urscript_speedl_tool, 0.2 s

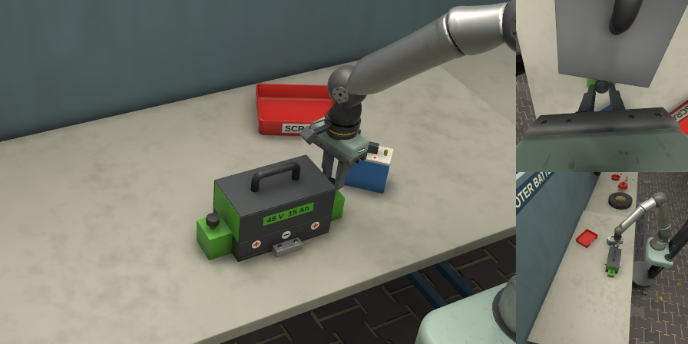R 216 991 1220, 0 100 0, -67 0 74, 24. Camera 1918, 4 63 78, 100 -6 0

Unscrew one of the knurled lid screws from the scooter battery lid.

speedl(in_tool([0.002, 0.009, 0.000, -0.01, 0.00, -2.15]), a=5)
rq_move(210)
